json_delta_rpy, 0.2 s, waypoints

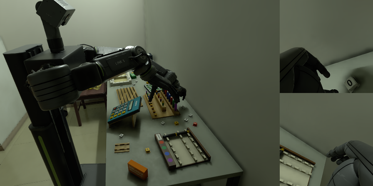R 528 -202 291, 0 0 -100, 100 0 0, 81, tips 13 -10 103, 18 89 104, 3 90 105, -11 90 102, -24 88 86. L 680 206 53, -1 0 -100, -80 -61 1, 14, tips 12 -20 105, 13 -58 106, 5 -36 62, -8 -34 55, -18 -33 50. Base. Camera 478 -826 640, -6 89 -45, 100 3 -7

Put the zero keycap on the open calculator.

{"right": {"position": {"x": 0.0, "y": 0.2, "z": 0.1}, "rotation": {"roll": 0.0, "pitch": -0.1, "yaw": 0.0}}, "left": {"position": {"x": 4.4, "y": -27.5, "z": -11.6}, "rotation": {"roll": -0.2, "pitch": -0.4, "yaw": 2.4}, "thumb": {"thumb_x": -0.3, "thumb_y": 0.3, "thumb_z": 0.1}, "index": {"index_x": -0.3, "index_y": -0.5, "index_z": 0.0}, "middle": {"middle_x": -0.1, "middle_y": 0.5, "middle_z": 0.0}, "ring": {"ring_x": 0.1, "ring_y": -0.1, "ring_z": 0.2}, "little": {"little_x": 0.4, "little_y": -0.2, "little_z": -0.2}}, "base": {"forward": 0.1, "left": 0.0, "turn_left": 0.0}}
